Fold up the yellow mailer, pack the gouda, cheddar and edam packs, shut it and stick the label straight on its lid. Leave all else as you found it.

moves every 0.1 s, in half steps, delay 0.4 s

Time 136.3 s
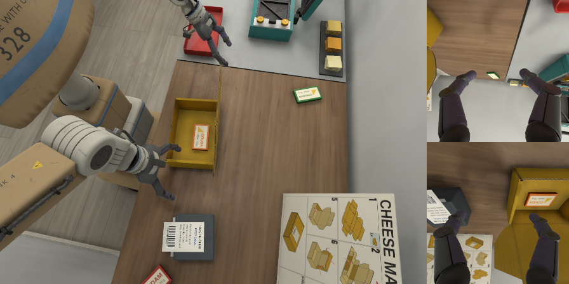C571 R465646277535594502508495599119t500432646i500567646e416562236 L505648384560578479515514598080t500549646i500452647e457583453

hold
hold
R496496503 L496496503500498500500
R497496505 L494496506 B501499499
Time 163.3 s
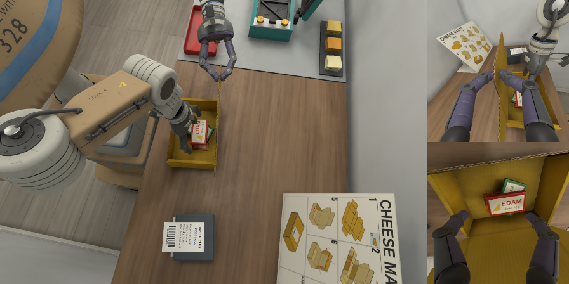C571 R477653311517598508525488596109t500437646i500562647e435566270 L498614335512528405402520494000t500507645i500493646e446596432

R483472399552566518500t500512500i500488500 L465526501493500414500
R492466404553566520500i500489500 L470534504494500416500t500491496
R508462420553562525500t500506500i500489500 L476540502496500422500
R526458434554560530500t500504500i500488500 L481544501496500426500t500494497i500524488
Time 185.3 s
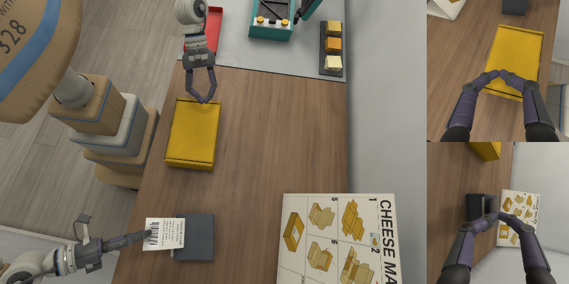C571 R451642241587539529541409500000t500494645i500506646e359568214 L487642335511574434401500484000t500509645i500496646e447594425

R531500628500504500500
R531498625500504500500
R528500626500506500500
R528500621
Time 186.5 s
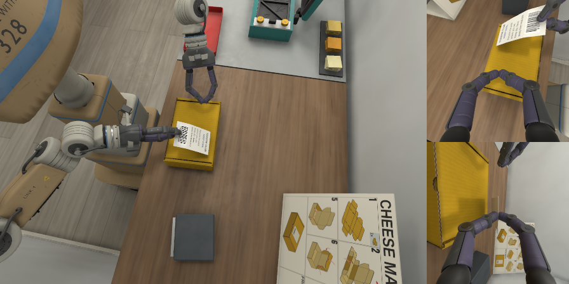C571 R468640307590539521541409495000t500494645i500506646e379617242 L487642335511574434401500484000t500509645i500496646e448594425

R496502503
R495510502500502500500
R495516502 L496506475498500499500
R496518503500502500500 L495522428494498499500
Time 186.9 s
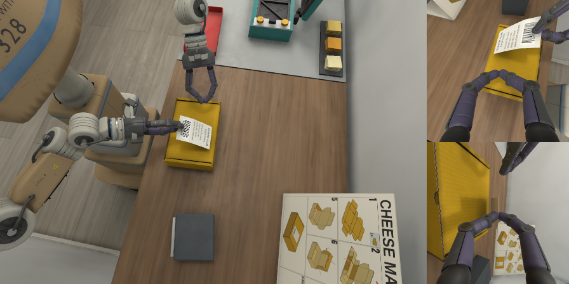C571 R469641311590539520540409496000t500494645i500506646e381619247 L487642335511574434401500484000t500509645i500496646e447594425

R496520500 L495536403492498498500
R491524500 L496542413492498498500
R486528501 L495544431
R484528505 L496544450497498498500
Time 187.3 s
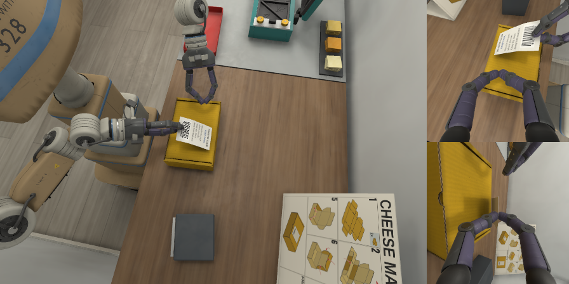C571 R468643311590539519540409495000t500494645i500506646e380620247 L487643333511574434401500484000t500509645i500496646e447594423

R485524506 L499542469497498498500
R488518505 L499540490
R491510504t500504498i500493497 L499530502499498497500
R496500503t500501500i500499500 L496530507t500487495i500518491
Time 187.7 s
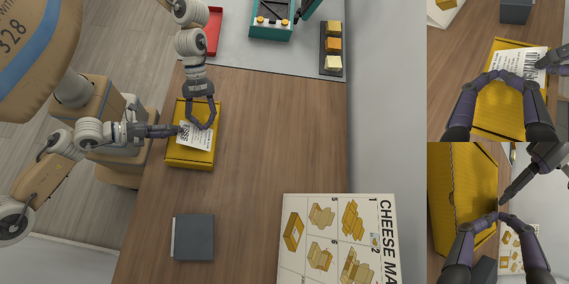C571 R467649311590539519540409495000t500494645i500506646e378621248 L486652315511571430401499483000t500509645i500496646e444595406

R498494503t500498500i500502500 Lt500477488i500532479
R499492502t500496500i500504500 Lt500471483i500539470
R494492503t500492500i500509500
R486494504t500492499
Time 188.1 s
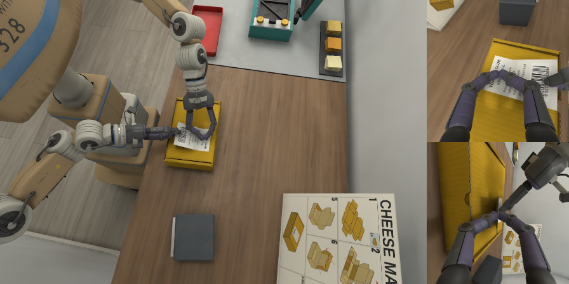C571 R465653311590539519540409495000t500493645i500506646e376622249 L486657310513568428402500483000t500509644i500496645e441594399

R478496506t500495498
R473496508t500499498 Lt500472484i500539471
R458498509
R439498511t500505497
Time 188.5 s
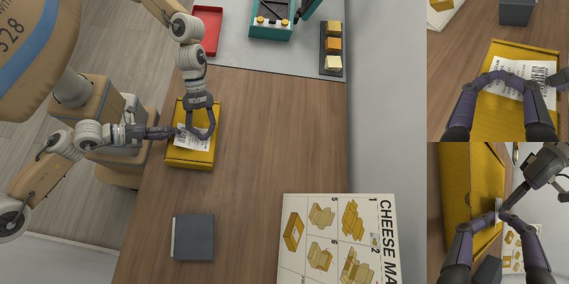C571 R464653311590539519540409495007t500486647i500510646e376622249 L486657310513568428402500483000t500507643i500498644e441595399

R426492504503496504500t500492496i500514500e461496487 Lt500474486i500534475
R424480489507494508500t500486496i500518500e465478460 Lt500489495i500515490
R445470455508492511500t500488500i500515500 L496520511t500507501i500490500
R468468431510488515500t500496502 L489502512t500513502i500481502
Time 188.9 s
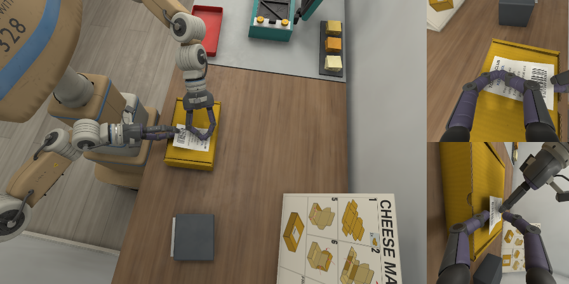C571 R462653311591538518539408495022t500477648i500515646e373623250 L486657310512568428401499483000t500508644i500498644e441595399

R482462414513484519500 L476488514t500516503
R486458407514482519500 L459480511501500498500t500516503i500484503e500528548
R484454397513480521500 L449480513500500496500t500507501i500489502
R483458392515480522500 L446490511t500499500i500497500
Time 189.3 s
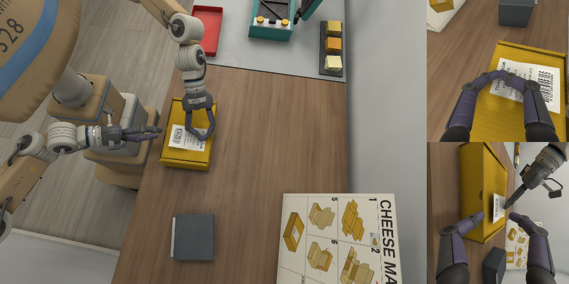C571 R448650308588541523544410493048t500466644i500530647e366618242 L486657309513568428402500482000t500508643i500496644e441595399

R485470412512484520500 L451498509499500497500i500501500
R492484452 L458506509t500497500
L468512507499502497500
L481520505
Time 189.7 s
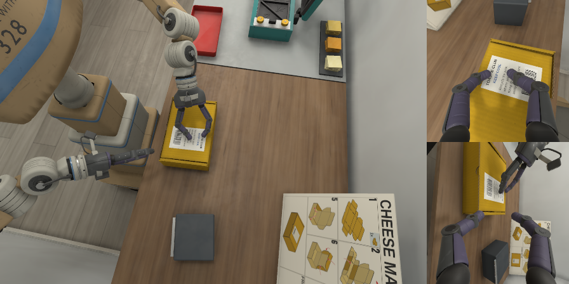C571 R445642289579549537556418492050t500466646i500533647e365585217 L479655311514569429402501482031t500525646i500478647e441601409

L489518503
hold
L499498511t500514500i500488500
L503476523504500505500t500517500i500486500
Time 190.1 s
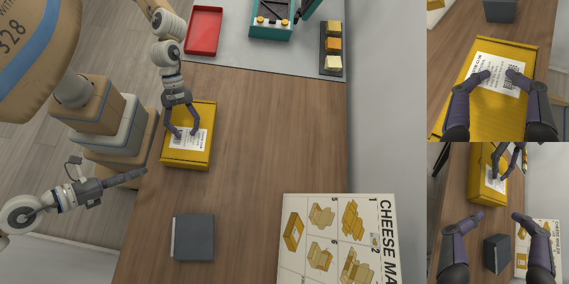C571 R443639277571554545564423491050t500466646i500533647e361568214 L471656313515569429402503482027t500522646i500479647e438607414

L510454543503500506500t500517500i500485500
R498496503500500500500 L517444564504502505500t500504500i500495500
L520448582505504503500t500498500i500501500e530468553
L523450593505506503500t500496500
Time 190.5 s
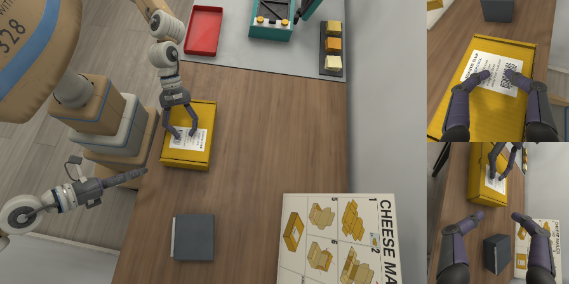C571 R443639277571554545564423492050t500466646i500533647e361568214 L470657313515569429402504482030t500523646i500476647e437608415

L525450599505506503500t500497500
L526452602507506504500
L522462583
L509478544503502502500
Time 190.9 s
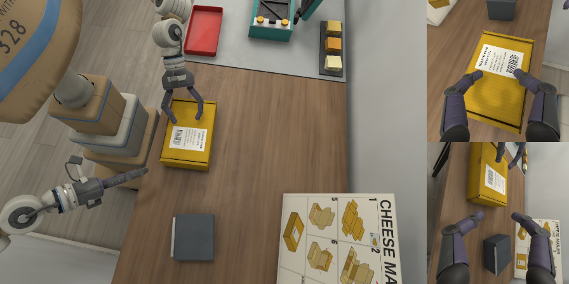C571 R444639277571554545564423492050t500466646i500533647e361568214 L473648325513571431401501483055t500536646i500465647e441604423

hold
hold
hold
L498498503
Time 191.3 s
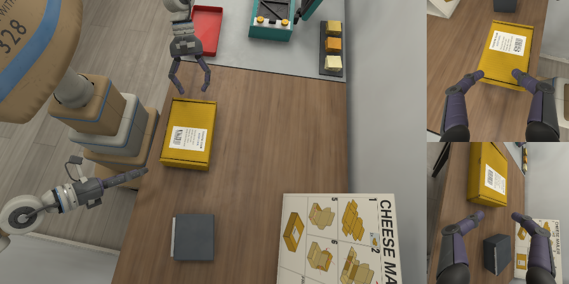C571 R444639278571554545564423492050t500466646i500533647e361568214 L478639344509574433401500486050t500534646i500467647e445597436

R497496505
R496496507 L500498504
hold
L498498503
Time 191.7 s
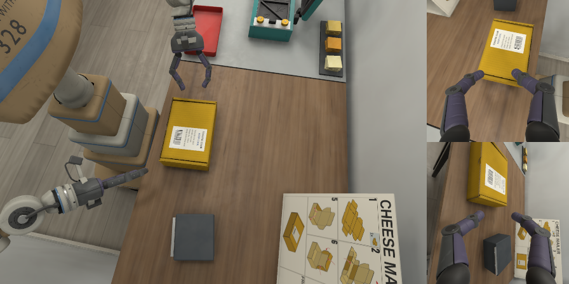C571 R444639277571554545564423491050t500466646i500533647e361568214 L478638346509575434401500487050t500534646i500467647e445596437

hold
hold
hold
hold
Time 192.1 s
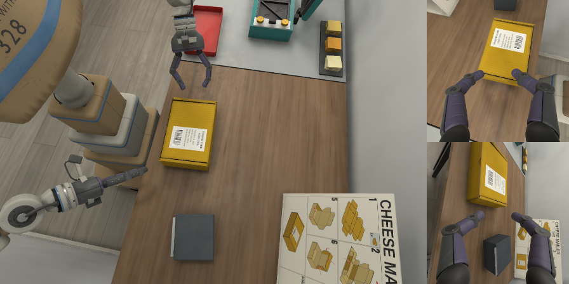C571 R443638278571554545564423491050t500466646i500533647e361568214 L479639346509575434401500487050t500534646i500467647e445596437

hold
hold
hold
hold
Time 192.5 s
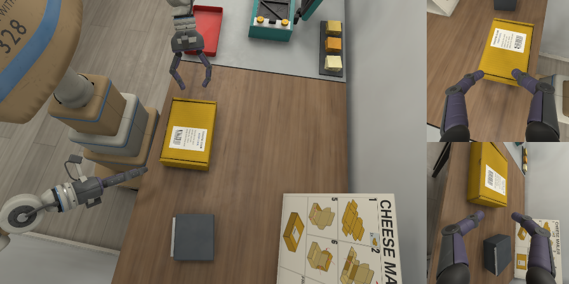C571 R443639278571554545564423491050t500466646i500533647e361568214 L479639346509575434401500487050t500534646i500467647e445596437

hold
hold
hold
hold
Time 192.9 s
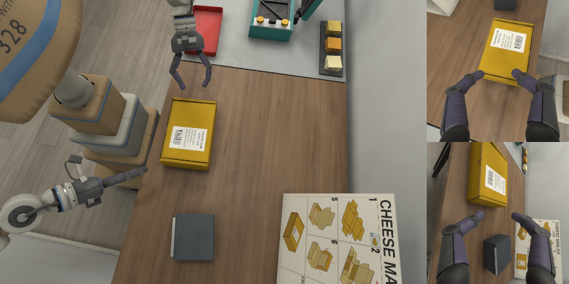C571 R443639278571554545564423491050t500466646i500533647e361568214 L479639346509575434401500487050t500534646i500467647e445596437

done
